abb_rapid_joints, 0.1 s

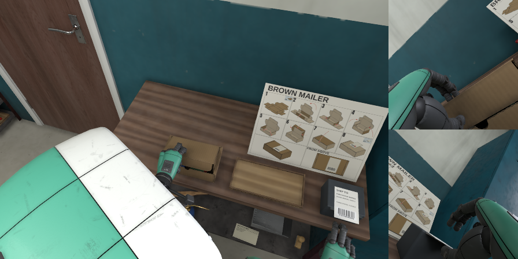R joints 1 74 -65 96 -83 -86 154, 378 -437 873, 90 -20 -38, 37 -7 93, 33, tips 15 23 124, 24 71 125, 6 71 125, -10 40 66, -21 39 59. L joints 6 33 -50 112 -56 -57 85, 472 106 881, 68 4 -73, -73 -4 -68, 29, tips 15 -25 124, 23 -69 125, 6 -69 125, -10 -41 64, -21 -39 58. Torso joints 325. Base. Camera -12 -122 1737, 57 21 -79, 33 -94 -1
T_ROB_R: MoveAbsJ [0.8,73.8,-65.2,96.2,-82.9,-85.7,154.1], vmax, fine, tool0;
T_ROB_R: g_MoveTo 33.4;
T_ROB_R: Set_thumb [14.5,22.6,124.0];
T_ROB_R: Set_index [23.8,71.0,125.4];
T_ROB_R: Set_middle [6.3,71.0,125.2];
T_ROB_R: Set_ring [-10.1,40.0,66.1];
T_ROB_R: Set_little [-21.2,39.3,59.4];
T_ROB_L: MoveAbsJ [6.0,33.4,-49.7,112.5,-55.6,-56.5,85.4], vmax, fine, tool0;
T_ROB_L: g_MoveTo 29.3;
T_ROB_L: Set_thumb [14.8,-24.7,124.3];
T_ROB_L: Set_index [23.3,-69.0,125.4];
T_ROB_L: Set_middle [6.4,-69.0,125.1];
T_ROB_L: Set_ring [-9.9,-40.5,63.7];
T_ROB_L: Set_little [-21.3,-39.0,58.0];
Set_torso [325.1];
Set_base [0.0,0.0,0.0];

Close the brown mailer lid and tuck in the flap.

T_ROB_R: MoveAbsJ [2.2,72.8,-64.4,89.4,-83.0,-82.9,159.5], vmax, fine, tool0;
T_ROB_R: g_MoveTo 33.7;
T_ROB_R: Set_thumb [14.8,22.9,124.3];
T_ROB_R: Set_index [23.8,71.2,125.4];
T_ROB_R: Set_middle [5.7,71.2,125.2];
T_ROB_R: Set_ring [-10.2,40.0,65.6];
T_ROB_R: Set_little [-21.5,39.3,58.8];
T_ROB_L: MoveAbsJ [6.1,33.3,-49.7,112.3,-55.7,-56.5,85.5], vmax, fine, tool0;
T_ROB_L: g_MoveTo 14.3;
T_ROB_L: Set_thumb [14.9,-30.3,123.3];
T_ROB_L: Set_index [22.8,-66.6,124.7];
T_ROB_L: Set_middle [6.4,-65.8,124.0];
T_ROB_L: Set_ring [-9.9,-40.5,60.7];
T_ROB_L: Set_little [-20.3,-39.1,55.0];
